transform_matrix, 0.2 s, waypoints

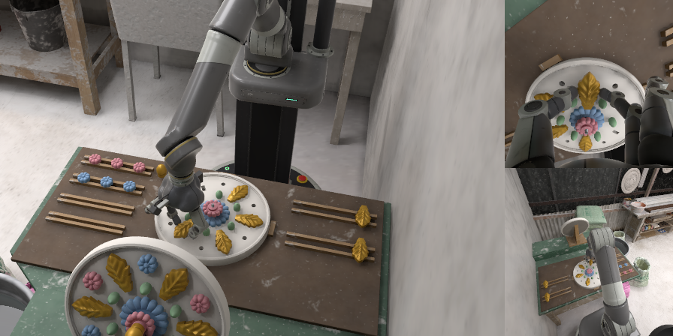R 614 -131 846, 0 0 -100, -54 -84 0, 37, tips 0 -32 176, 30 108 171, 0 28 178, -30 95 176. Camera 1484 138 1959, -70 -8 -70, -16 99 4
matrix: 0.840 -0.543 0.001 0.614 -0.543 -0.840 0.000 -0.131 0.001 0.000 -1.000 0.846; gripper: 0.037; thumb: 0.000 -0.032 0.176; index: 0.030 0.108 0.171; middle: 0.000 0.028 0.178; ring: -0.030 0.095 0.176

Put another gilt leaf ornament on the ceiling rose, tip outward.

matrix: 0.840 -0.543 0.001 0.614 -0.543 -0.840 0.000 -0.131 0.001 0.000 -1.000 0.837; gripper: 0.022; thumb: 0.000 -0.021 0.173; middle: 0.000 0.013 0.173
